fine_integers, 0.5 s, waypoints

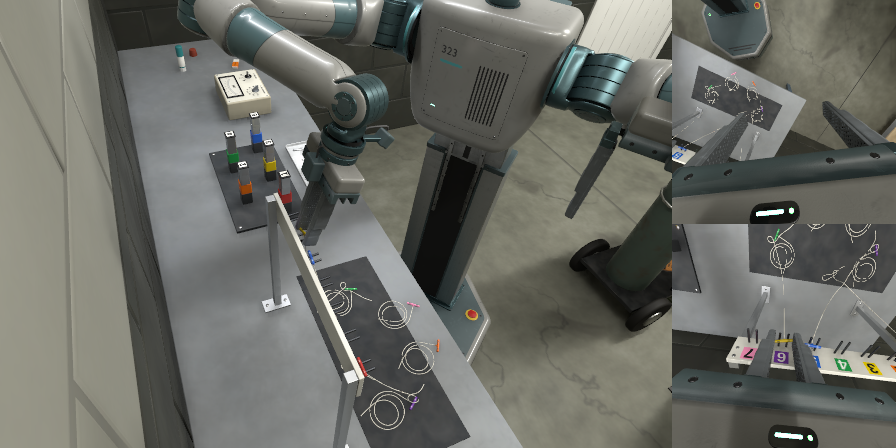R 584 -94 312, 24 -16 -96, 57 82 1, 29. L 472 340 494, 0 0 -100, 0 100 0, 128. Camera 1043 224 921, -60 -34 -72, -54 84 5
58371,-9430,31168,8556,27215,-1204,2873,47216,34019,49367,-12,-31392,40,12800

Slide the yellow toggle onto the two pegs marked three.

56209,-7978,31335,8546,27231,-1223,2396,47199,34056,49365,-12,-31405,27,12800
